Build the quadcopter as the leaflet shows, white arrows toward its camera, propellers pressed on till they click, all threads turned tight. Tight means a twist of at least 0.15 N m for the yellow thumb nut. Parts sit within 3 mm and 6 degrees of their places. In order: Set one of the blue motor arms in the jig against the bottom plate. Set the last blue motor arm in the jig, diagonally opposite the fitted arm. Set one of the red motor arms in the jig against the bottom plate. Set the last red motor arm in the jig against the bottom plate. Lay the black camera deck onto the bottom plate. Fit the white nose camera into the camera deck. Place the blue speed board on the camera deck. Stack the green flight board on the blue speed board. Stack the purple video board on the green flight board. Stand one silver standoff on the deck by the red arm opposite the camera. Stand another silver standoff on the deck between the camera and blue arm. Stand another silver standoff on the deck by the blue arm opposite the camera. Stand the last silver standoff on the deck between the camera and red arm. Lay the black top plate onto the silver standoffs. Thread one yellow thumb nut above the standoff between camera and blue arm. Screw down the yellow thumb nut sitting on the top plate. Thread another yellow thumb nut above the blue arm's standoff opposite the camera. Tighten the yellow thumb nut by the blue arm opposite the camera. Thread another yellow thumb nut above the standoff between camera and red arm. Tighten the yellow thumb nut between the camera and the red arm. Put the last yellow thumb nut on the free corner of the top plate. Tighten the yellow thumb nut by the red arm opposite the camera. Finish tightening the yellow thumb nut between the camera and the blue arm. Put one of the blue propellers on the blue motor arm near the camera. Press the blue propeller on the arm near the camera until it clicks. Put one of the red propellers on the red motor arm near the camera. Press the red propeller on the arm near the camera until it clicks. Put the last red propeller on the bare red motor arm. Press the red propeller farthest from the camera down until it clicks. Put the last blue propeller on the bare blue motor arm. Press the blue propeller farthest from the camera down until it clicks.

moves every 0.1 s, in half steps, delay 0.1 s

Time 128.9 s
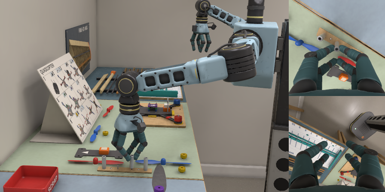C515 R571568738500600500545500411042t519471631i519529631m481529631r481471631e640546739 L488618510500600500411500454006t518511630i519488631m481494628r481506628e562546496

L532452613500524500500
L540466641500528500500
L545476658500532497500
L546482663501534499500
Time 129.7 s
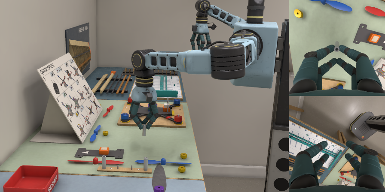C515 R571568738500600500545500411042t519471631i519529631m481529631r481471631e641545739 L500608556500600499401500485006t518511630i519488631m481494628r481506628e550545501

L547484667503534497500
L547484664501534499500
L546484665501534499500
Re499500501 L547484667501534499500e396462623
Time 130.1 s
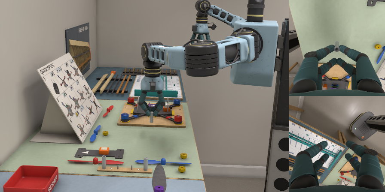C515 R571568738500600500545500411042t519471631i519529631m481529631r481471631e641545739 L507605583501600499400501504006t518511630i519488631m481494628r481506628e532547514

L547484667503534500500e404456637
L547482664503534500500e419454648
L549484663501534499500
L547484664501534499500
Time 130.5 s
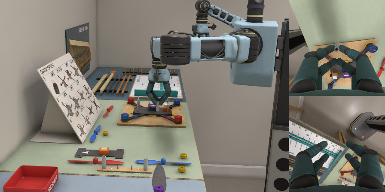C515 R571569738500600500545500411042t519471631i519529631m481529631r481471631e640546739 L515603611501600499403501524006t518511630i519488631m481494628r481506628e518541538

L547484664501534499500
L547484664503534500500
L546486657503534500500
L542492641503530500500
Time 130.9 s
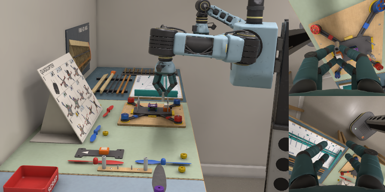C515 R571569738500600500545500411042t519471631i519529631m481529631r481471631e640546739 L523600641501600498410502544006t518511630i519488631m481494628r481506628e514540566

L532502607503522500500
L523512569503514500500
L513512534
L507508513503504500500
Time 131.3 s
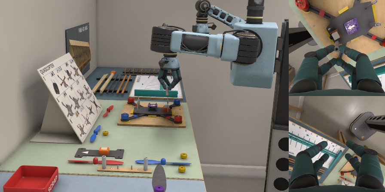C515 R571569738500600500545500411042t519471631i519529631m481529631r481471631e640546739 L527601655501600498415502553006t518511630i519488631m481494628r481506628e516541580

hold
hold
hold
L501502499501500499500
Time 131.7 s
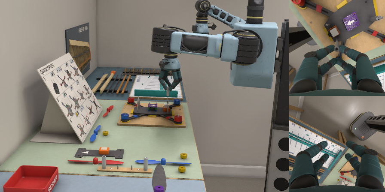C515 R571569738500600500545500411042t519471631i519529631m481529631r481471631e640546739 L528602656501600499416502554006t518511630i519488631m481494628r481506628e516541581

L503504497
L502510496
L502514496
L500518497
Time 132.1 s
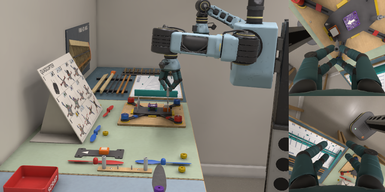C515 R571569738500600500545500411042t519471631i519529631m481529631r481471631e640546739 L528603656502600499416502554006t518511630i519488631m481494628r481506628e516542581

L501522499
L501530499
L503536497
L502544496
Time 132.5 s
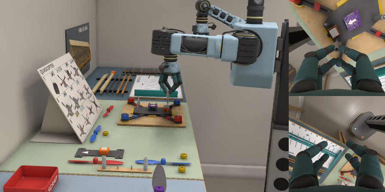C515 R571569738500600500545500411042t519471631i519529631m481529631r481471631e640546739 L528607656502600499416502554006t518511630i519488631m481494628r481506628e516544581

L500546497
L500540497
L501532499
L501522499
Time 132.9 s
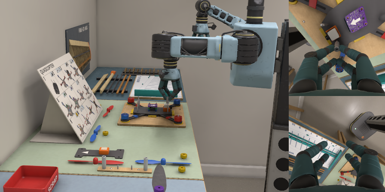C515 R571569738500600500545500411042t519471631i519529631m481529631r481471631e640546739 L528614656502600499416502554006t518511630i519488631m481494628r481506628e516548581

L501518499
hold
hold
hold
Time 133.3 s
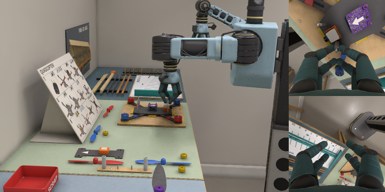C515 R571569738500600500545500411042t519471631i519529631m481529631r481471631e640546739 L528617656502600499416502554006t518511630i519488631m481494628r481506628e516549582

L502500496
hold
hold
L501498499t500496499i500507497m500503499r500497499
L501496499t500499500i500499500m500499500r500499500
